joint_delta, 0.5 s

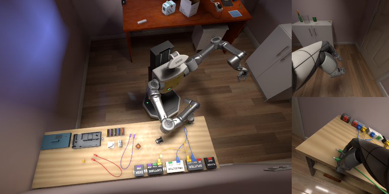R joints 88 38 -80 122 -123 98 -47, 492 -24 4, 6 17 -98, 88 -47 -3, 0, tips 18 40 122, 19 62 123, 7 48 71, -11 45 63. L joints 133 126 -109 121 -113 83 -76, 470 542 242, 55 -15 -82, -26 -97 1, 16, tips 15 -28 134, 16 -74 136, 7 -47 80, -11 -43 71. Torso joints 454. Base. Camera 624 -586 1335, -40 21 -89, 52 85 -3

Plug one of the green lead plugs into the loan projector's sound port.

R511508512503516502494501t501513495i502488494m500501498r500501498 L500500500500500500500499t500500500i500501500m500500500r500500500 B500500500
